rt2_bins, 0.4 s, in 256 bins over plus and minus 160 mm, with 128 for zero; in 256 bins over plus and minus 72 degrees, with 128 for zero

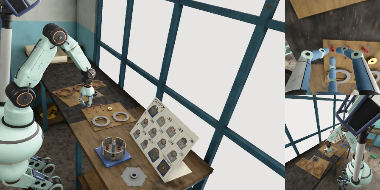R 383 76 57, -1 0 -100, 87 -50 -1, 23, tips 0 -19 147, 17 10 147, -17 10 147. Base. Camera -160 -1184 922, 56 68 -48, 81 -57 15

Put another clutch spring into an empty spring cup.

0 128 128 113 128 128 128 213 128 128 128 128 128 128 128 128 128 128 128 128
